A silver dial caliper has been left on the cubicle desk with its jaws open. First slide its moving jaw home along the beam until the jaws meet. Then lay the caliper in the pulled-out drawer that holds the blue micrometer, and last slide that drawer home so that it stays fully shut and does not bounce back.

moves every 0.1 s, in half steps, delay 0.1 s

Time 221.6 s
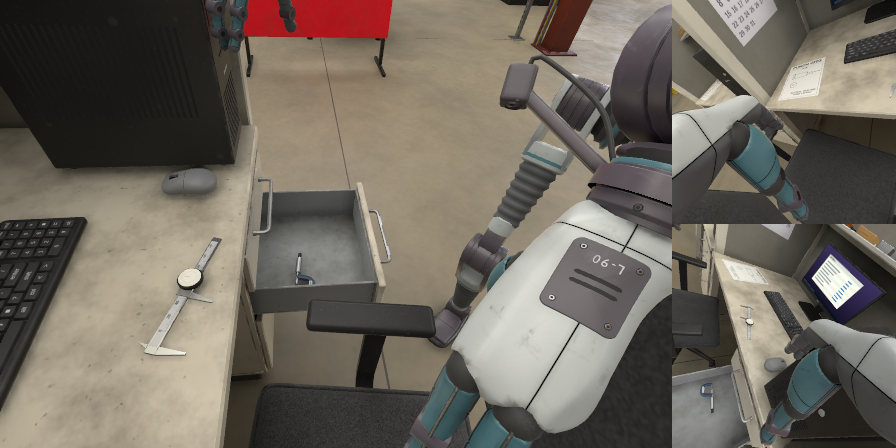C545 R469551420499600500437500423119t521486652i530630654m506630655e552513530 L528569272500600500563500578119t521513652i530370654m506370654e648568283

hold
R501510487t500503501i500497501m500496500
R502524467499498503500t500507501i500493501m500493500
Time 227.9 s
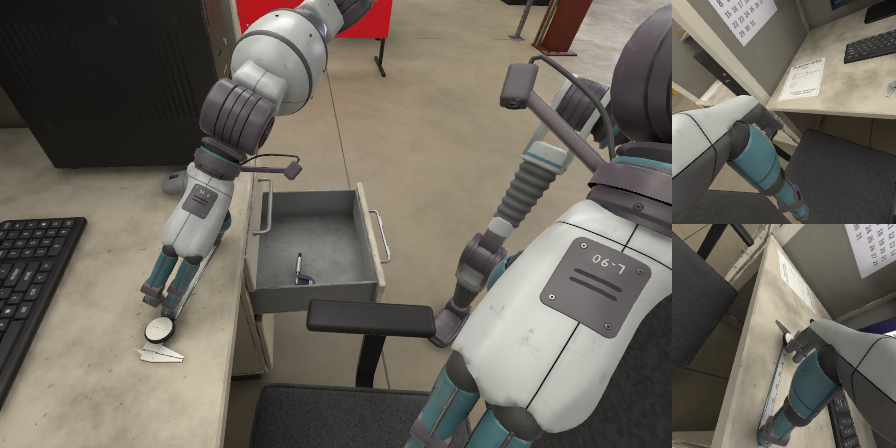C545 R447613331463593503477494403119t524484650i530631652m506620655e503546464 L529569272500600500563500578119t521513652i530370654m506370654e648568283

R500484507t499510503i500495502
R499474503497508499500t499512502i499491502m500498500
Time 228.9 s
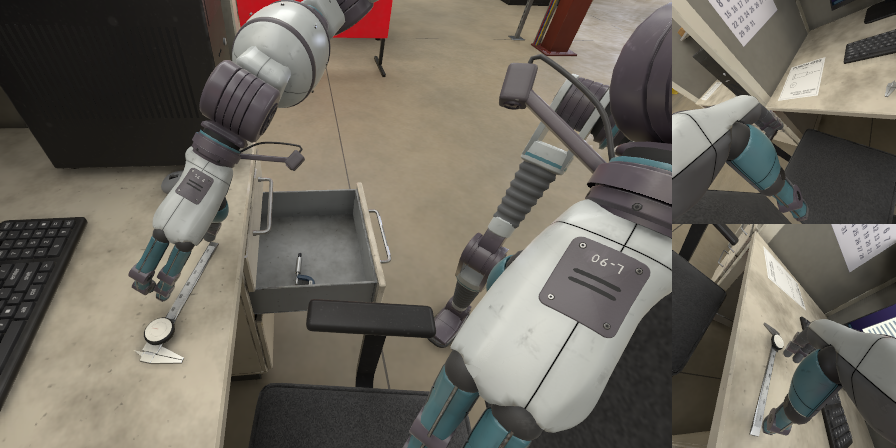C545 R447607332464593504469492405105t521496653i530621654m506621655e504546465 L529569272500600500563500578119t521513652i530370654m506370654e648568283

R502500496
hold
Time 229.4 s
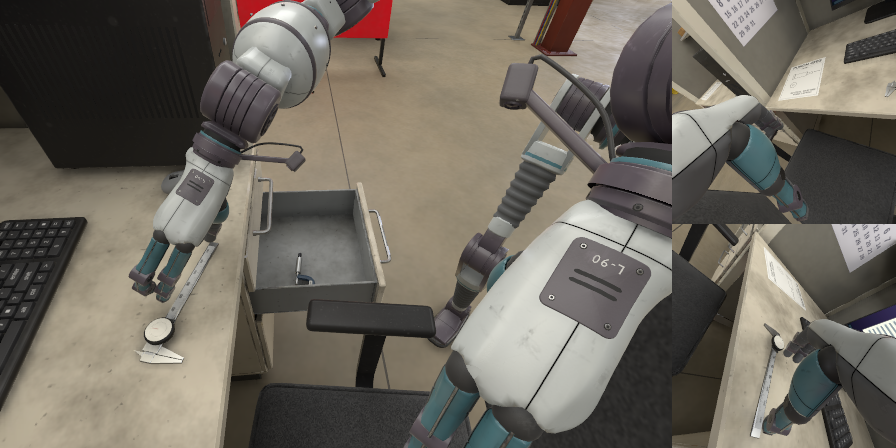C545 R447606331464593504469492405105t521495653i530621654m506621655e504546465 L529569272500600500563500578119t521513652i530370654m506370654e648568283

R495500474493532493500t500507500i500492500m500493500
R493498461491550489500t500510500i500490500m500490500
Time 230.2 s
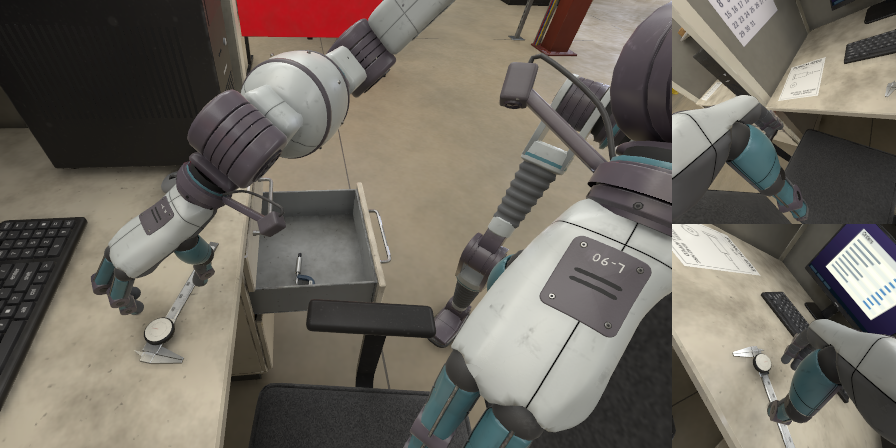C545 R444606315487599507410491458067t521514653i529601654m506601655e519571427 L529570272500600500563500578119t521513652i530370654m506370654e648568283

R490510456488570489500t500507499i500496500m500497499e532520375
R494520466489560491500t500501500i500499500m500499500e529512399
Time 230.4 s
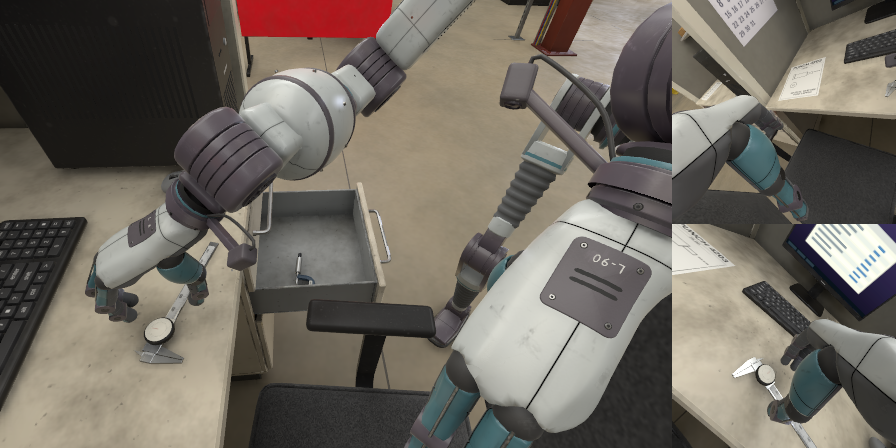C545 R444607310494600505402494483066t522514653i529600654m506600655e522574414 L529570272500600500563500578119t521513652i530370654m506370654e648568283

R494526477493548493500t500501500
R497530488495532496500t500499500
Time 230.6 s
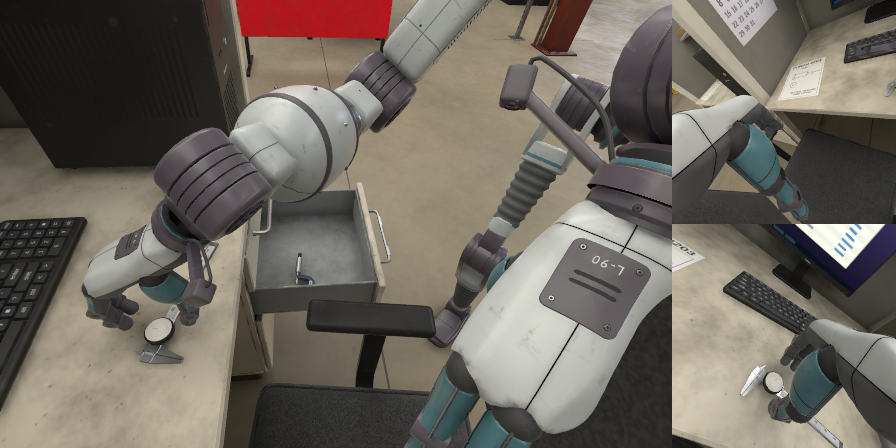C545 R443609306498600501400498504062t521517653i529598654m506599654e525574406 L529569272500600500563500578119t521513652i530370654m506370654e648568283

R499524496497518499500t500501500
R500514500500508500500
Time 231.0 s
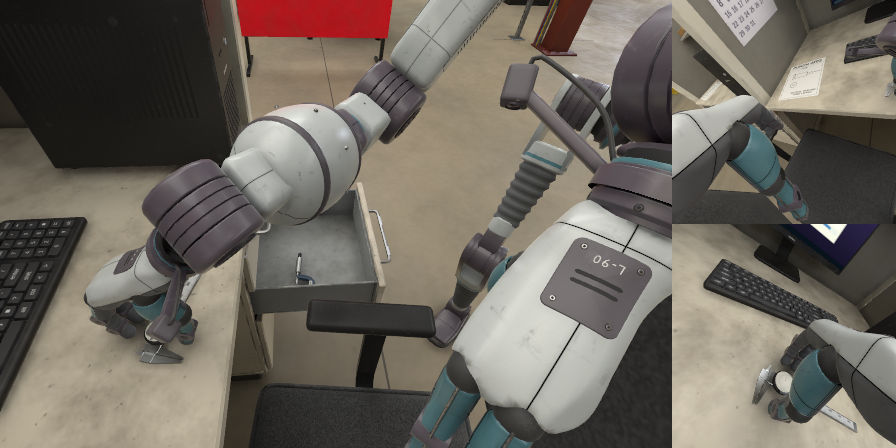C545 R443613305500600500401500516062t521517653i529599654m506599654e527574402 L529569272500600500563500578119t521513652i530370654m506370654e648568283

hold
R504502502t500502500i500498500m500498500
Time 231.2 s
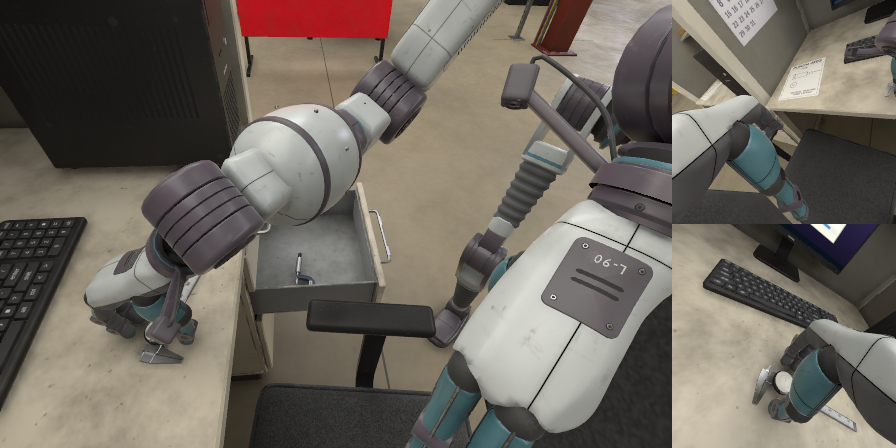C545 R443613305500600500401500516062t521517653i529599654m506599654e527574402 L529569272500600500563500578119t521513652i530370654m506370654e648568283

R507500503500502500500t500505500i500495500m500495500
Rt500508500i500492500m500492500
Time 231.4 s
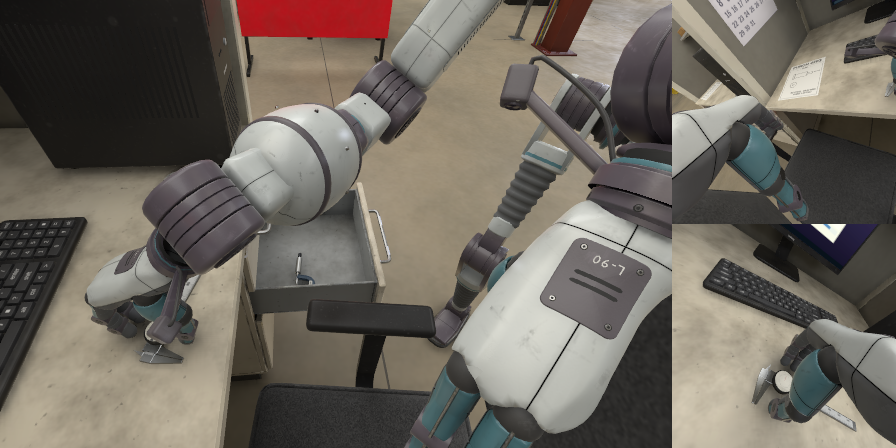C545 R444613306500600500401500517058t522519653i529597654m506597654e527575403 L529570272500600500563500578119t521513652i530370654m506370654e648568283

Rt500511500i500490500m500490500
Rt500511500i500489500m500489500
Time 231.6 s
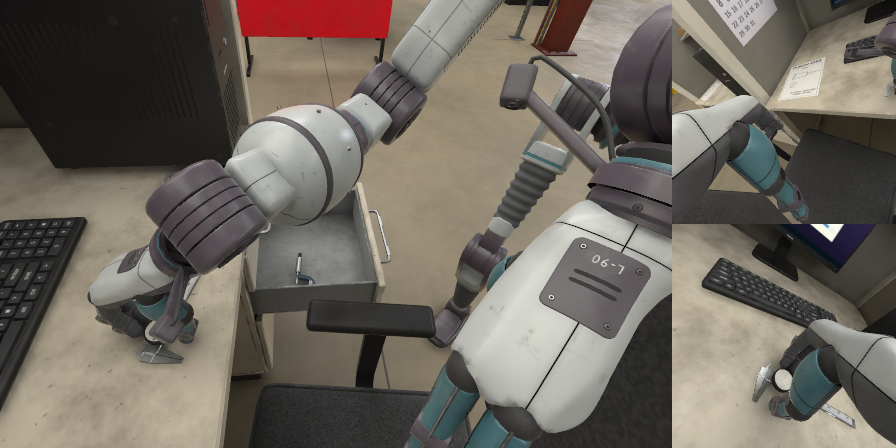C545 R444613306500600500401500517046t522524653i529591654m506591654e527575403 L529569272500600500563500578119t521513652i530370654m506370654e648568283

Rt500510500i500489500m500489500
Rt500510500i500502500m500494500
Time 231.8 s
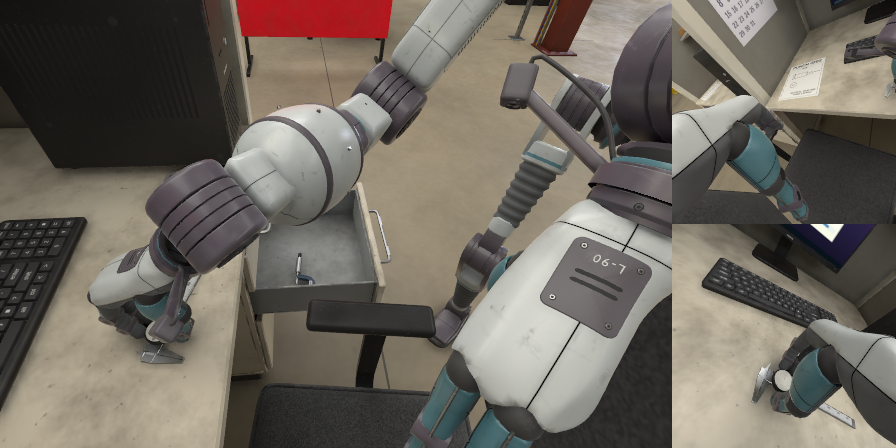C545 R444613306500600500401500517034t522529653i529585655m506583655e527575403 L529569272500600500563500578119t521513652i530370654m506370654e648568283

R500500500t500498500m500495500
R502490499t500505499i500494499m500498500
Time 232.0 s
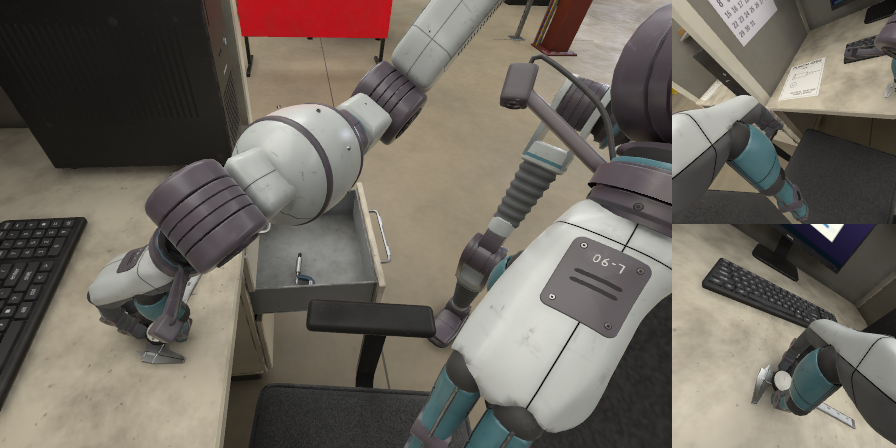C545 R444612306500600500401500517034t522531654i529588655m506582655e527575403 L529569272500600500563500578119t521513652i530370654m506370654e648568283

R504478499t501518495i500483497m500493497
R507462500t502522494i500483496
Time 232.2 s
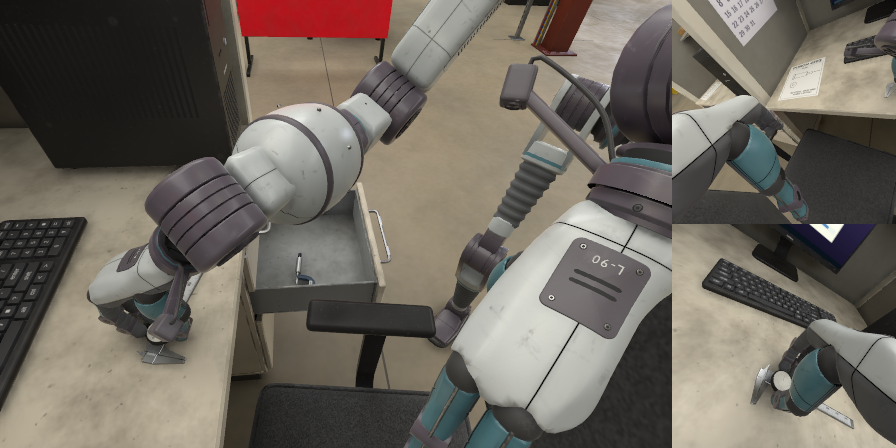C545 R444611305500600500401500517031t521531653i530584655m506580655e527575403 L528570272500600500563500578119t521513652i530370654m506370654e648568283

R508454502t502524493i500484496m500493497
R507460500t503527492i500482495m501492497
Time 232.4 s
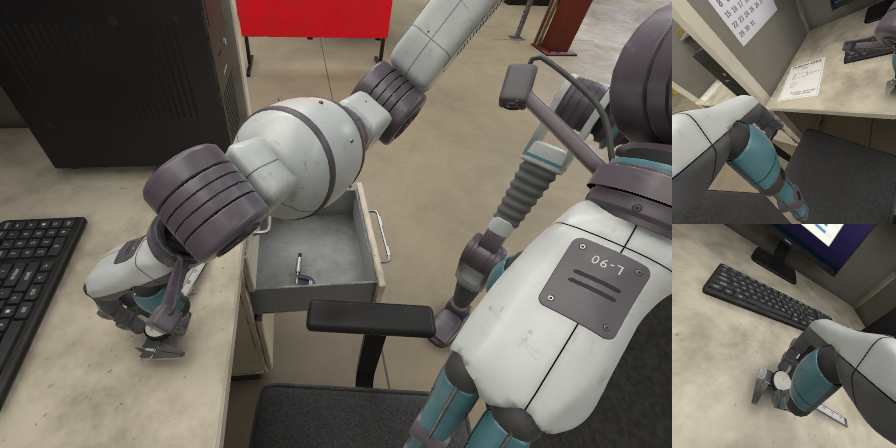C545 R445606306500600500401500517030t521532653i530584655m506580654e527575403 L528569272500600500563500578119t521513652i530370654m506370654e648568283

R504472499t503530491i499479494m501491497
R502488499t504532489i499476492m501491496
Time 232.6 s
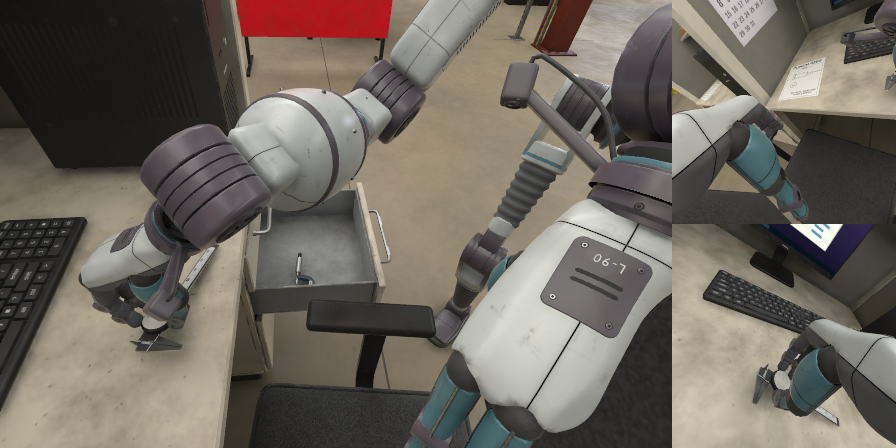C545 R446603306500600500401500517029t521532653i531584655m506579654e526574402 L529569272500600500563500578119t521513652i530370654m506370654e648568283

Rt504534488i499475492m500491496
hold
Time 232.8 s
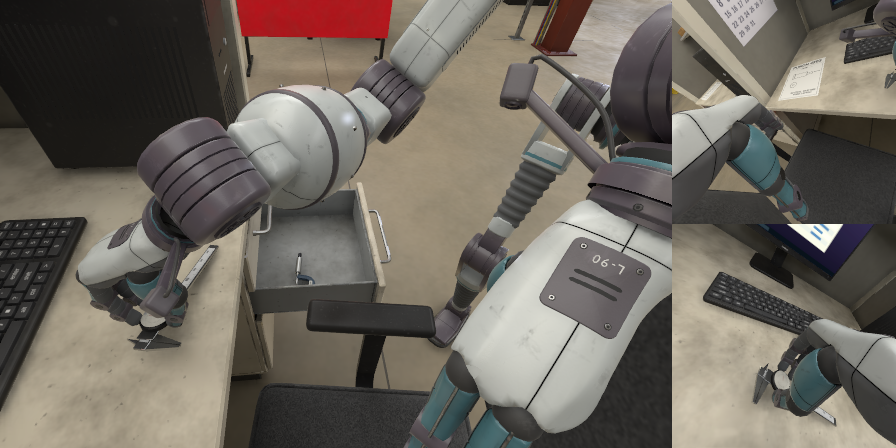C545 R446602306500600500401500517028t521533653i531584655m506578653e526574402 L528570272500600500563500578119t521513652i530370654m506370654e648568283

hold
R500506500
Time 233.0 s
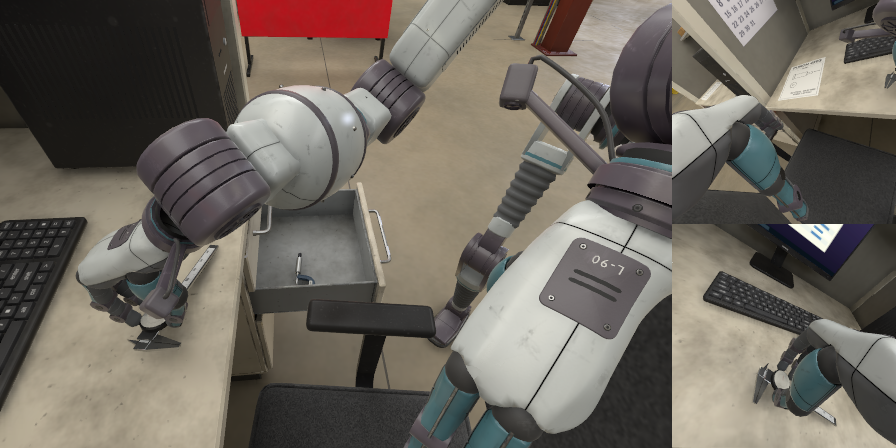C545 R446602306500600500401500517027t521533653i532585655m505577653e526574402 L529569272500600500563500578119t521513652i530370654m506370654e648568283

R500514500
R501524497
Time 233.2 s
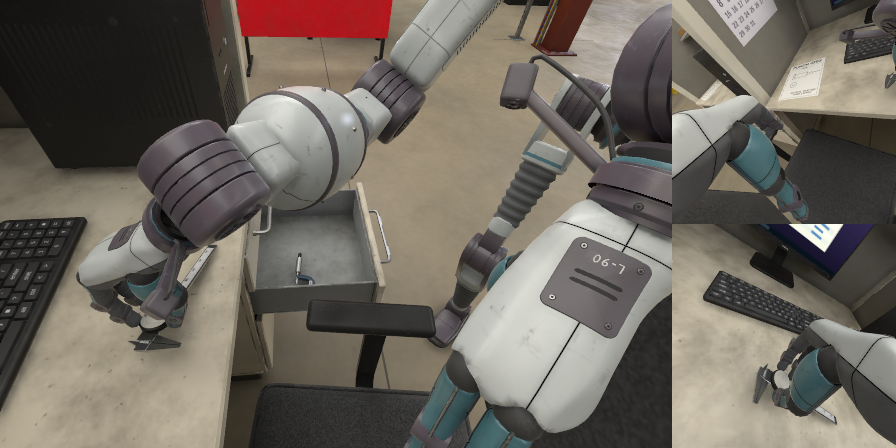C545 R446604306500600500401500517027t521533653i532585655m505577653e526574402 L529569272500600500563500578119t521513652i530370654m506370654e648568283

R501530497e502502503
R501530497i497474491m501493498
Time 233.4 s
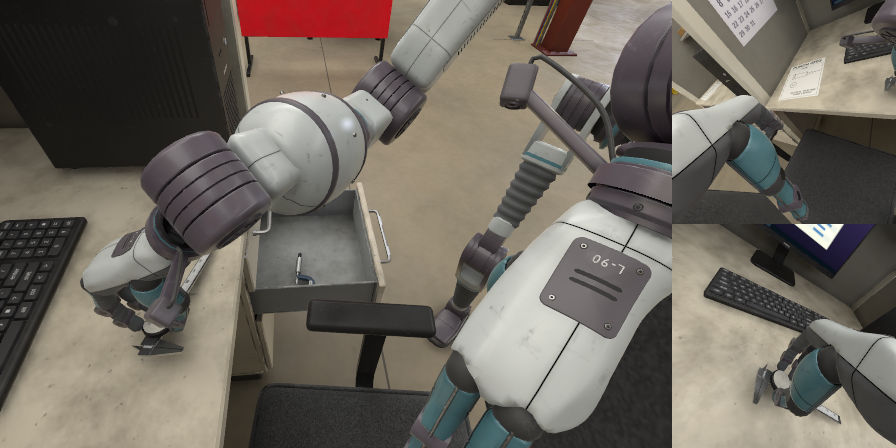C545 R446607305500600500401500517021t522538652i531581654m505577653e527575402 L529569272500600500563500578119t521513652i530370654m506370654e648568283

R499526498t503531489i498477492m501489497
R499520498t501513495i499490497
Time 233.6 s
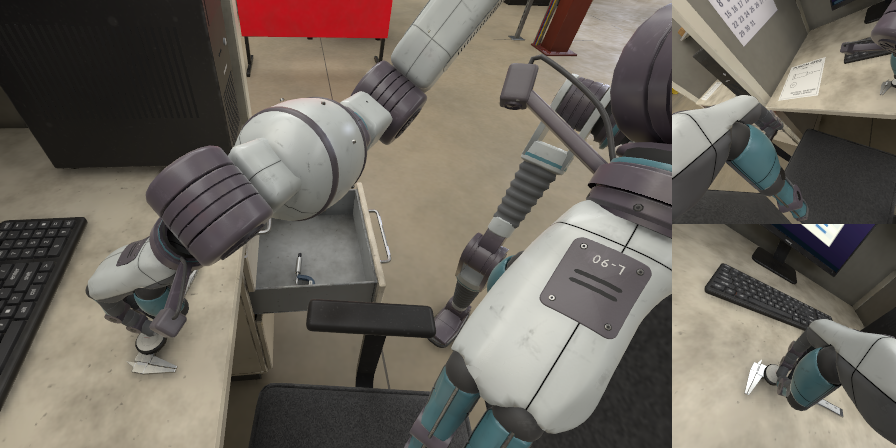C545 R446610305500600500401500517000t523555646i529568650m506570651e527575402 L529569272500600500563500578119t521513652i530370654m506370654e648568283

R499514498t501508498i500491498m500498500
R500514500t499484506i500510504m500510504
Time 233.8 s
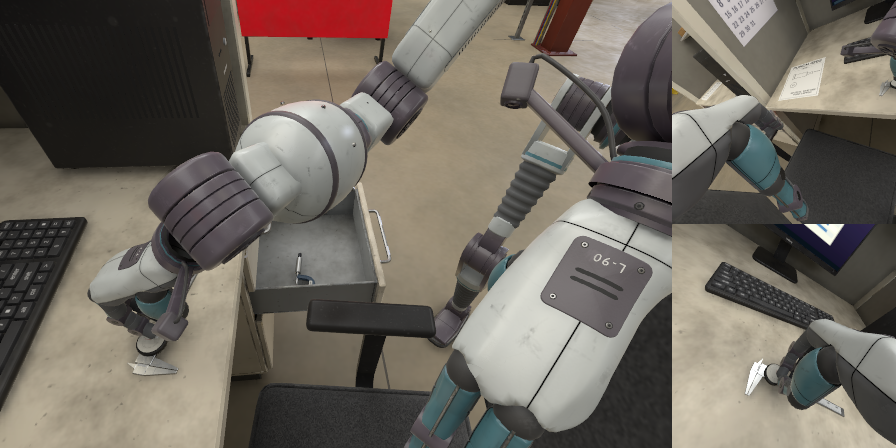C545 R446610305499600500401499517000t522554647i529567651m506567650e527575402 L529569272500600500563500578119t521513652i530370654m506370654e648568283

Ri501511504
Ri501513505
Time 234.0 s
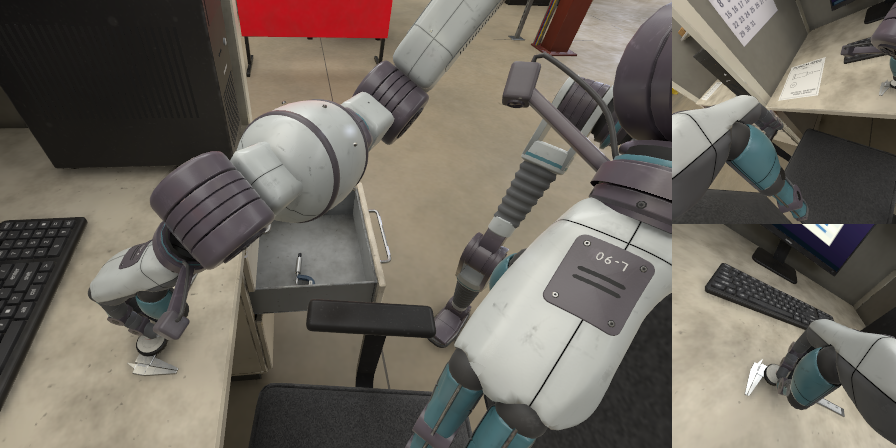C545 R446610305499600499401499517007t522544651i529568651m506575653e527575402 L529569272500600500563500578119t521513652i530370654m506370654e648568283

R497504499500500500500i501515505
Rt500498501i501517506
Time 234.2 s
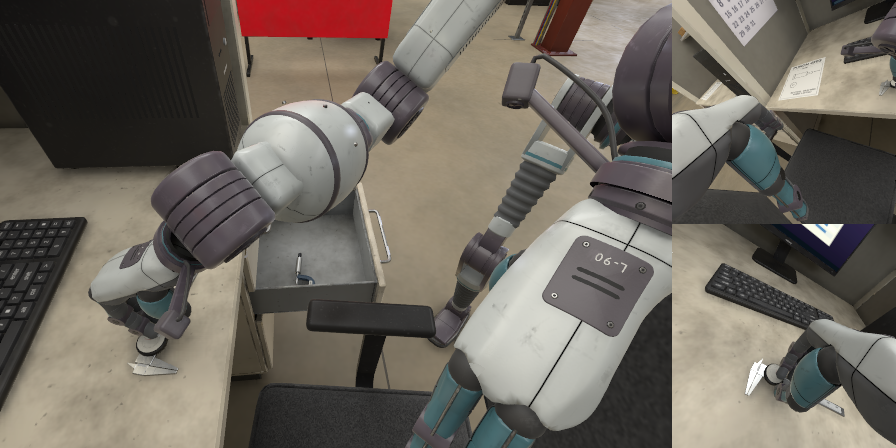C545 R446609305499600499401499517014t521540653i530571653m506577654e528575403 L529570272500600500563500578119t521513652i530370654m506370654e648568283

Ri500515504
hold
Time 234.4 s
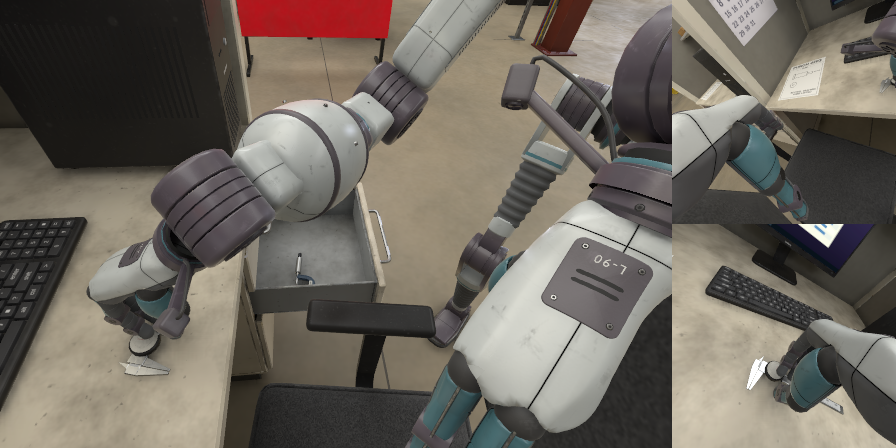C545 R445609304498600499401499517018t521539653i530576655m506577654e527575403 L529569272500600500563500578119t521513652i530370654m506370654e648568283

hold
R498504501t500499500i500512501m500502500
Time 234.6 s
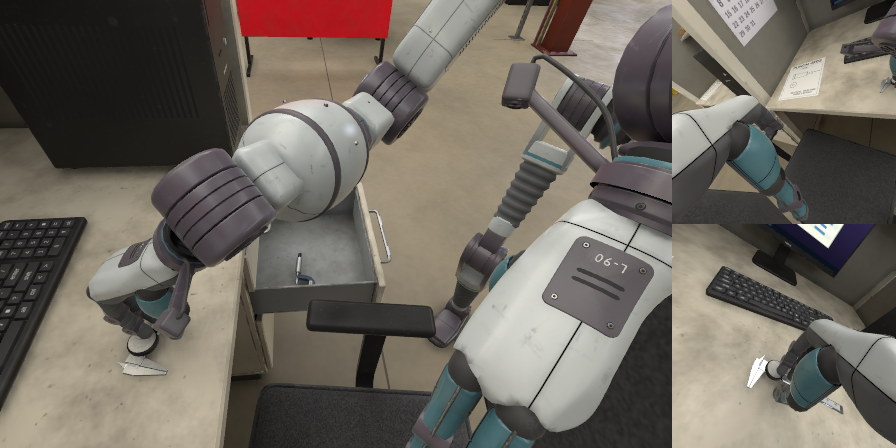C545 R446609304498600499401499517019t521538653i530577655m506577654e528575403 L529569272500600500563500578119t521513652i530370654m506370654e648568283

R496498501t500495500i500515501m500505501 L497502499
R488496496502500496500t500492500i500517500m500508501
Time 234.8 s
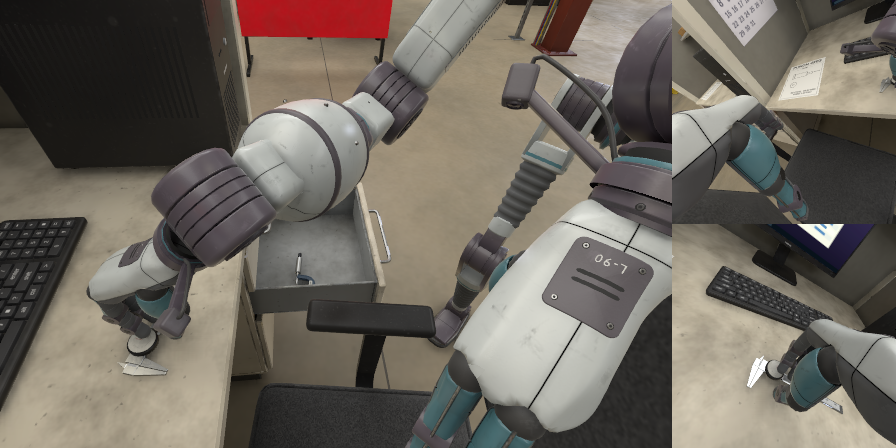C545 R445609304499600499401499517026t521537653i530587656m506580654e527575402 L529570272500600500563500578119t521513652i530370654m506370654e648568283

R482494491t500489500i500515499m500510500
R479496487502498499500t500489500m500511500
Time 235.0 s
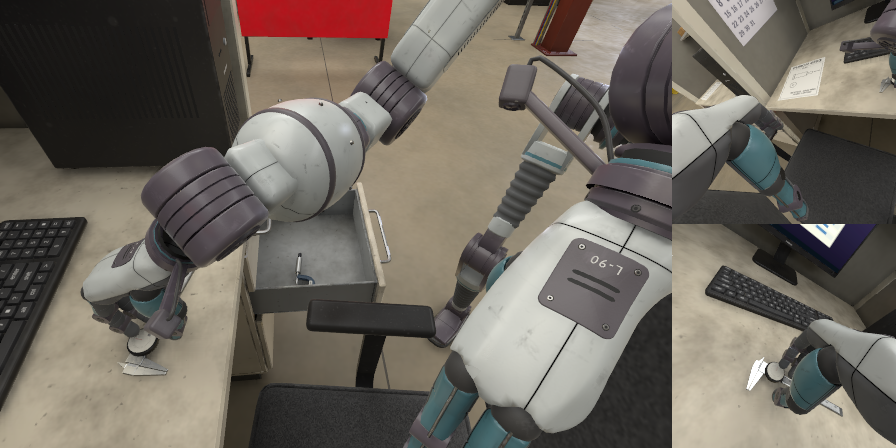C545 R443608303500600500401500517040t521531653i530597656m506586655e526574400 L528570272500600500563500578119t521513652i530370654m506370654e648568283

R479502487502498499500t500489500i500502499m500511500
R482506488502498499500t500492500i500497500
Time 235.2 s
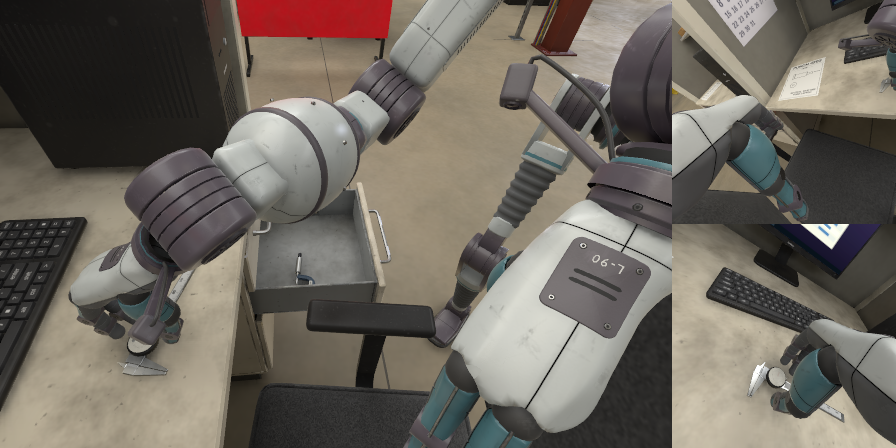C545 R441608302500600500401500516053t521524653i530601655m506593655e525572399 L529570272500600500563500578119t521513652i530370654m506370654e648568283

R486510490502498499500
R492518496i500498500
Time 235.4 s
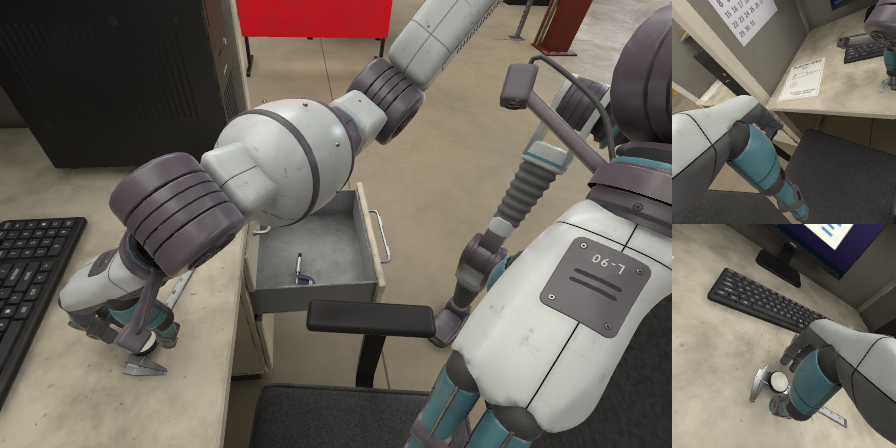C545 R440609301501600501401501515057t521520653i530598655m506596655e524571397 L528570272500600500563500578119t521513652i530370654m506370654e648568283

R497520499
R501520502
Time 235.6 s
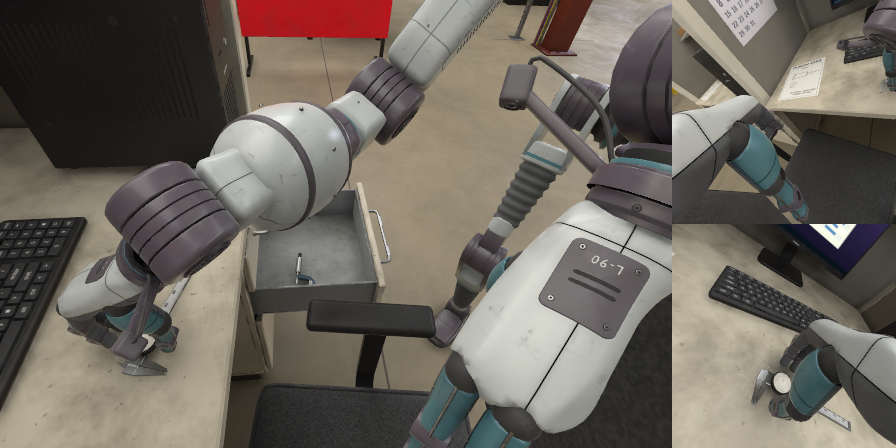C545 R439611301501600501401501515057t521519653i530597655m506597655e524572397 L529570272500600500563500578119t521513652i530370654m506370654e648568283

R501518502
R500514500
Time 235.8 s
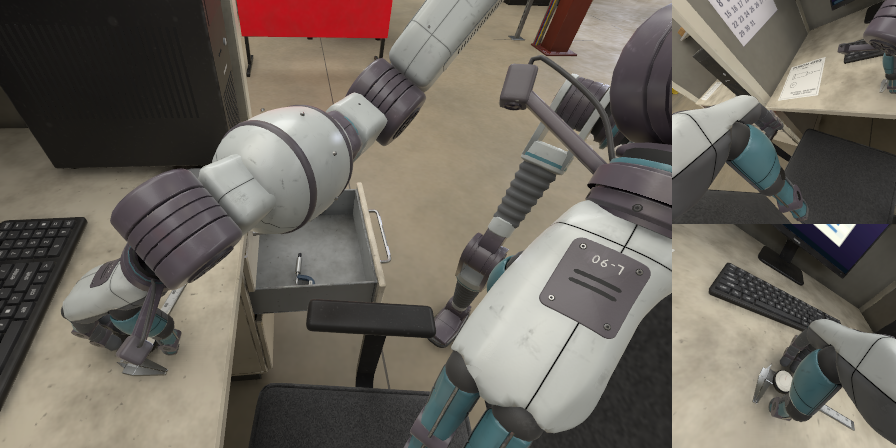C545 R439612301501600501401500515057t521519653i530597655m506596655e525572397 L529569272500600500563500578119t521513652i530370654m506370654e648568283

R503516501
Rm500501500
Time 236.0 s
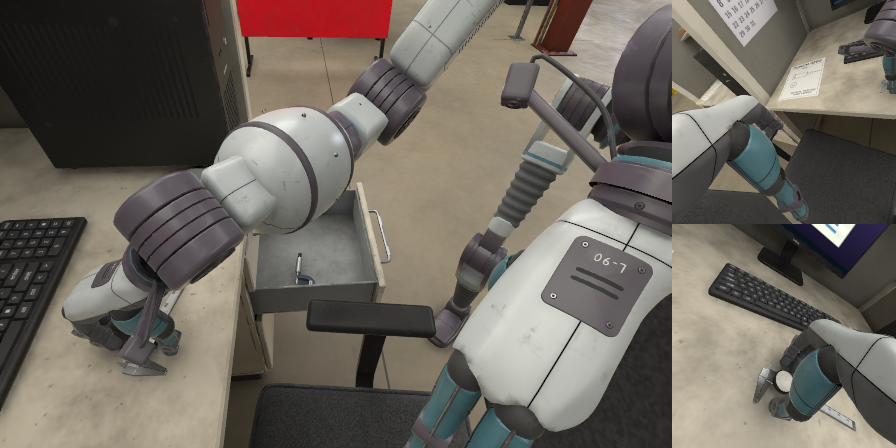C545 R439613301500600501401500515057t521519653i530597655m506597655e525572397 L529569272500600500563500578119t521513652i530370654m506370654e648568283

hold
Rt500499500
hold
R500516500t500501500i500498500m500498500
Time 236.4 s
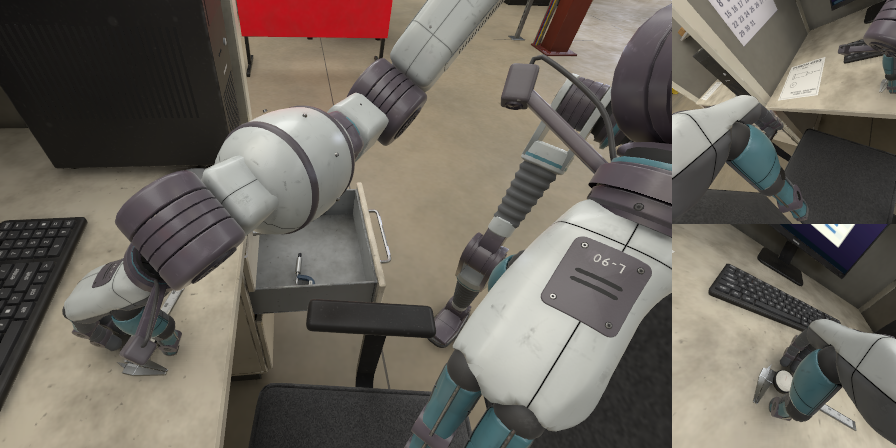C545 R439613301500600501401500515057t521520653i530597655m506597655e525572397 L529570272500600500563500578119t521513652i530370654m506370654e648568283

R500514500501502497500t500505500i500495500m500495500
R499512498t500509500i500491500m500491500
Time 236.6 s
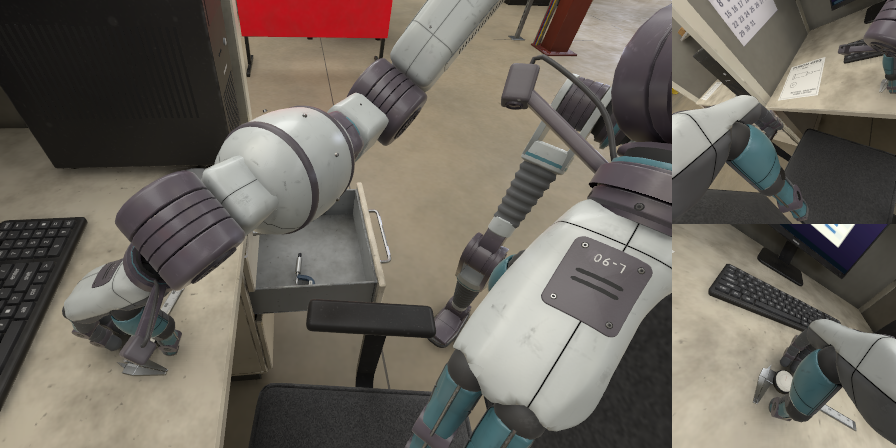C545 R439613301500600500401500516055t521520653i530596655m506595655e525572397 L529570272500600500563500578119t521513652i530370654m506370654e648568283

Rt500512500i500488500m500490500
Rt500511500i500488500m500489500
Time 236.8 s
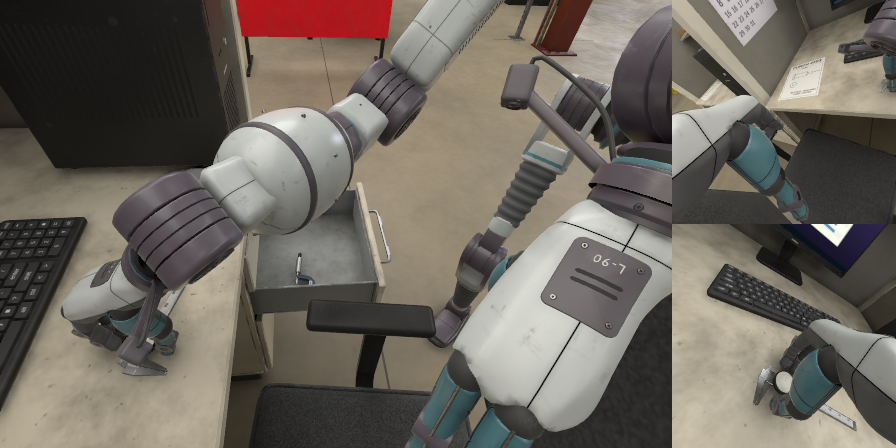C545 R439612301500600500401500516044t521526653i529592655m506588655e525572396 L529570272500600500563500578119t521513652i530370654m506370654e648568283

Rt500511500i500487500m500489500
R503514501t501498500i500491500m500495500
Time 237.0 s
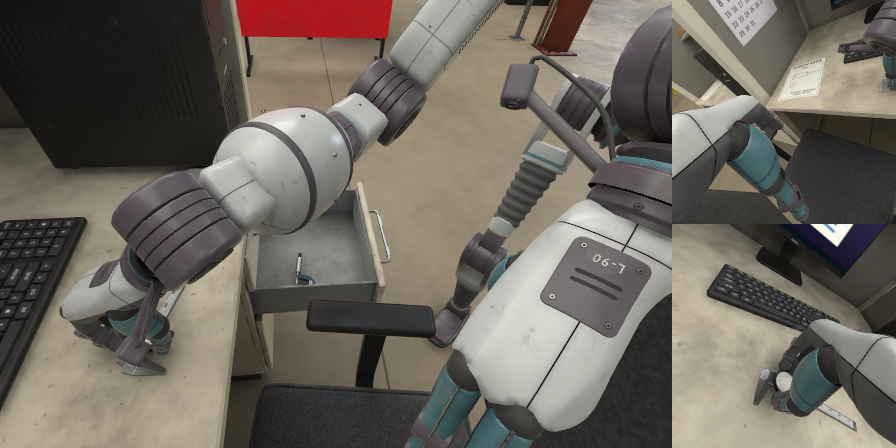C545 R439612301500600500401500516034t521530654i530586655m506583655e525572396 L529570272500600500563500578119t521513652i530370654m506370654e648568283

Ri500492499m500500499
Rt501509498i500493498m500496498
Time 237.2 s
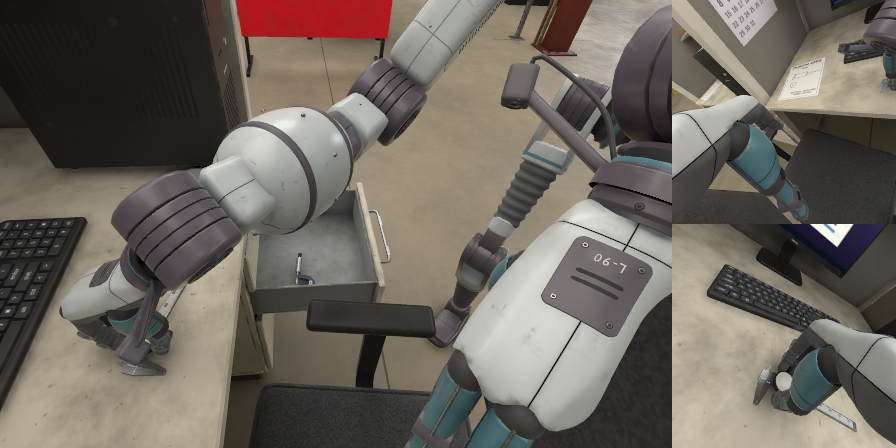C545 R439612301500600500401500516035t521527654i530583655m506582655e525572396 L529570272500600500563500578119t521513652i530370654m506370654e648568283

Rt502525494i500486496m500492497
Rt503537489i500479493m500488496
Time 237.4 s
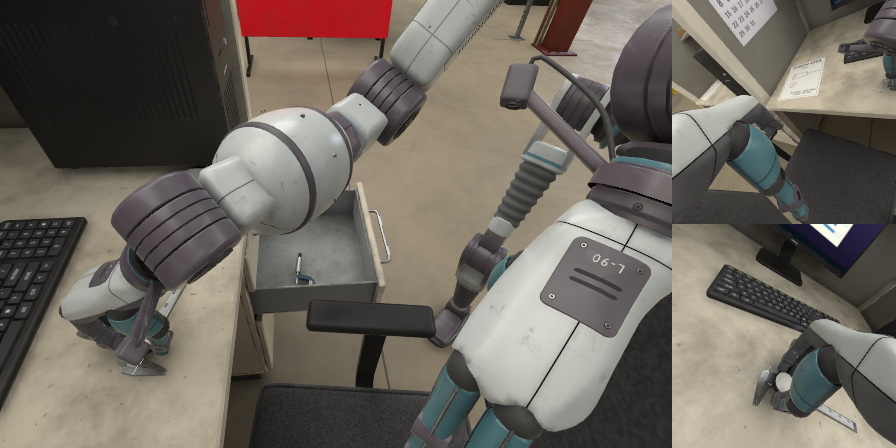C545 R439613301500600500401500516031t521530653i530582655m506581654e525572397 L529570272500600500563500578119t521513652i530370654m506370654e648568283

Rt504539487i500477492m500487496
Rm501487495
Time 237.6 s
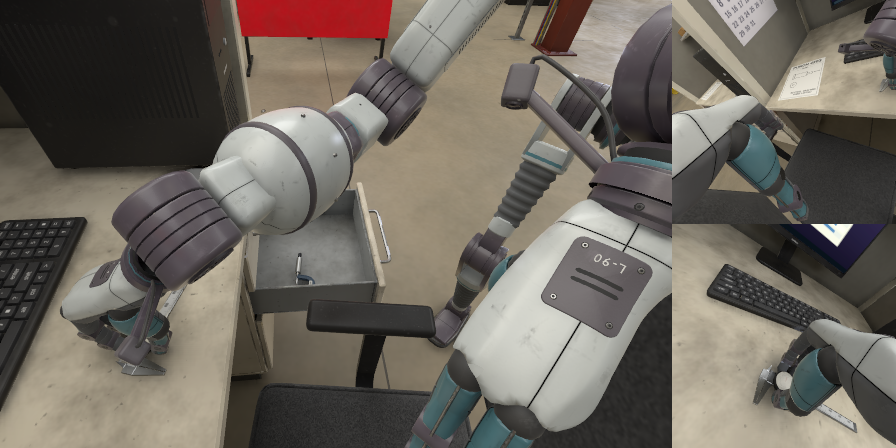C545 R439613301500600500401500516029t522532653i531581655m505581655e525572397 L529569272500600500563500578119t521513652i530370654m506370654e648568283

Rt503537487i499477492
R504508499m501487495
R504500499
R506484498
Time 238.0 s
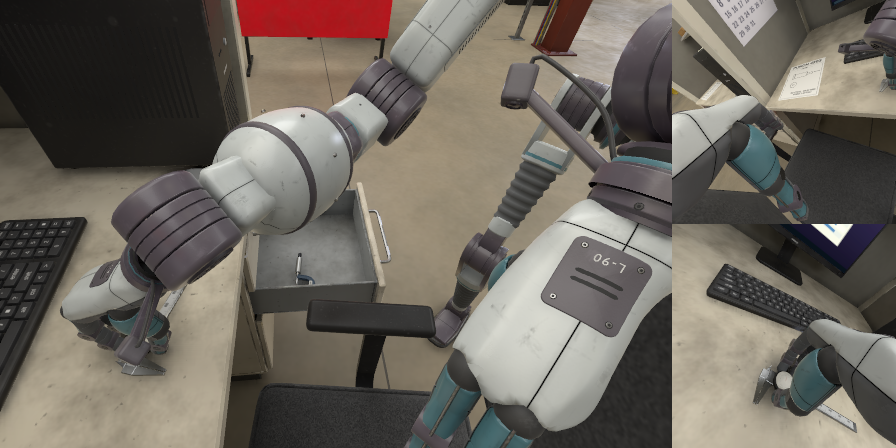C545 R439613301500600500401500516029t522532653i531581655m505581655e525572397 L529570272500600500563500578119t521513652i530370654m506370654e648568283

R507468500t503535488
R507454500t503531490i499480494m501488496e488490501
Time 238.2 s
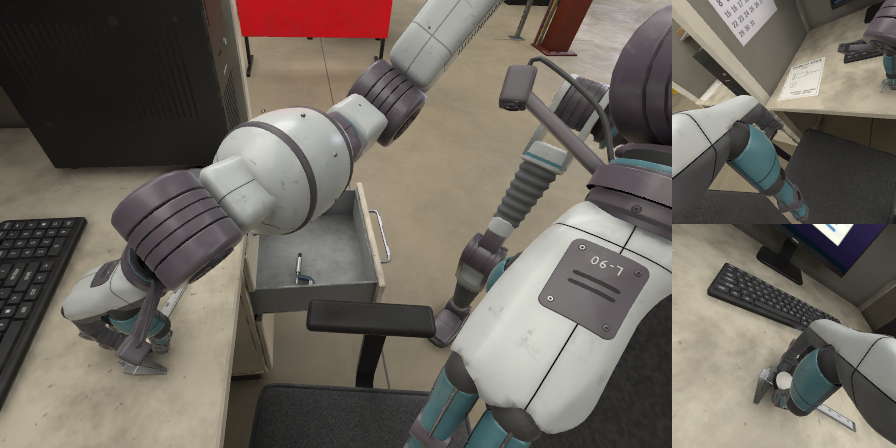C545 R440611301501600501401501516029t521532653i531581655m505581655e525572397 L528570272500600500563500578119t521513652i530370654m506370654e648568283

R507454500t502525492i499484495m501490496
R504464499t502528492i499483495
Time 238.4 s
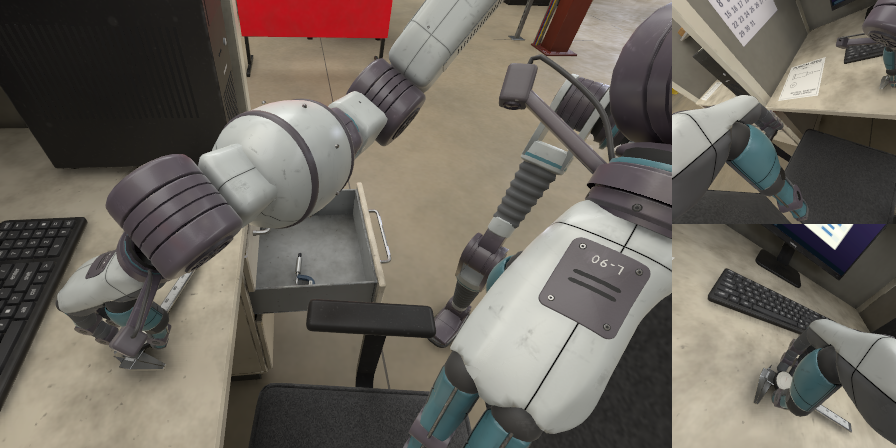C545 R441606301501600500401501516029t521532653i531581655m505581655e524571397 L529569272500600500563500578119t521513652i530370654m506370654e648568283

R503480501t502530491i499481494m501488496
R500490500t503534489i499479493m501487495
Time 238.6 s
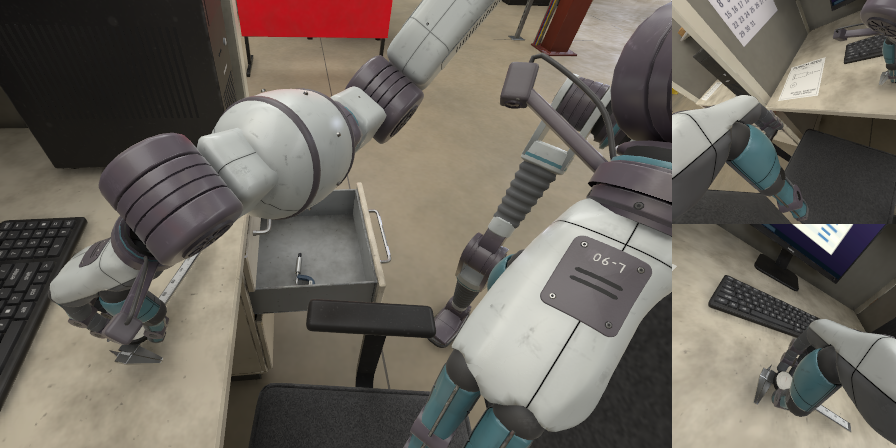C545 R441602301501600500401501516029t521532653i531582655m506581655e523571397 L529569272500600500563500578119t521513652i530370654m506370654e648568283

R500496500
Rt503533489i498479493
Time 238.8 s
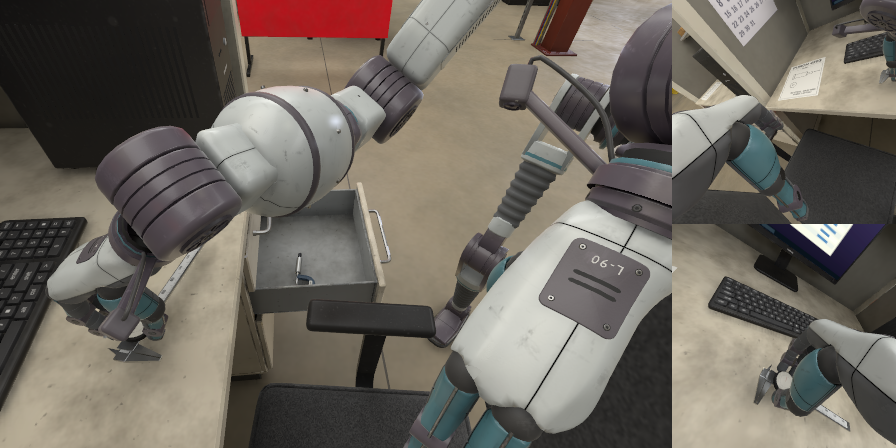C545 R441601301501600500401501516029t521532653i531581655m506581655e523570397 L528570272500600500563500578119t521513652i530370654m506370654e648568283

hold
hold
